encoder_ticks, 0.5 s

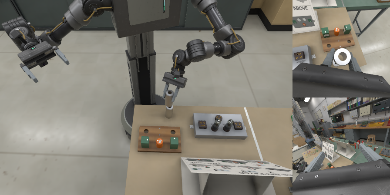R joints -11 55 61 130 -64 8 -93, 442 -468 518, 89 44 -12, 44 -90 -1, 110. L joints 56 19 -72 117 -70 -52 -66, 471 -14 202, 44 -47 -77, -72 -69 0, 41. Torso joints 920. Camera 1013 -280 967, -60 16 -79, 30 95 -4
1928,2675,2740,3522,1324,2140,990,110,2680,2263,1227,3381,1257,1456,1301,41,920

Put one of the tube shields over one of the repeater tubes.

1928,2676,2740,3522,1324,2140,992,110,2718,2405,1289,3349,1292,1547,1268,31,919
